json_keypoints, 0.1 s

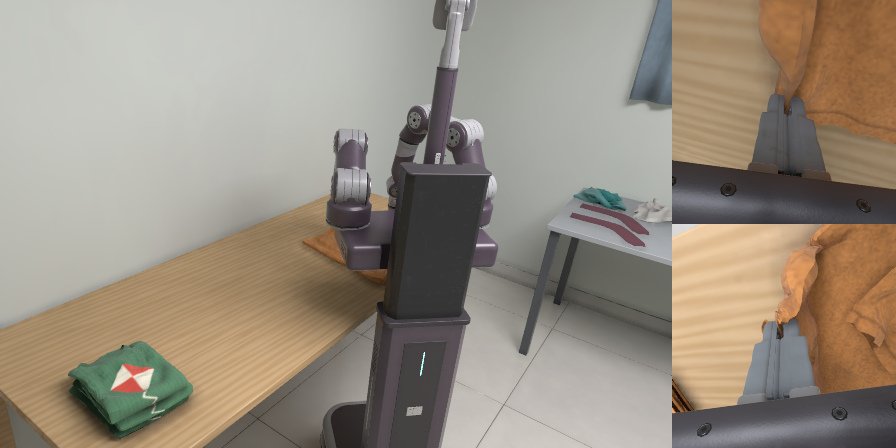R 373 -91 95, 12 -23 -97, -58 78 -26, 3. L 606 101 51, 33 -8 -94, -52 82 -25, 4. Base. Camera -1306 505 920, 89 -18 -41, -17 -98 7
{"right": {"points": [358.6, -62.7, 210.5, 379.4, -99.6, 97.7, 366.1, -81.6, 91.7]}, "left": {"points": [566.5, 110.7, 163.8, 599.6, 110.5, 47.8, 611.8, 91.1, 53.8]}, "base": [0.0, 0.0, 0.000]}

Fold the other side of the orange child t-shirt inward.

{"right": {"points": [342.8, -39.1, 213.1, 366.1, -79.8, 102.1, 353.7, -63.1, 95.5]}, "left": {"points": [560.6, 119.3, 164.0, 597.3, 113.3, 49.4, 607.9, 96.1, 55.6]}}
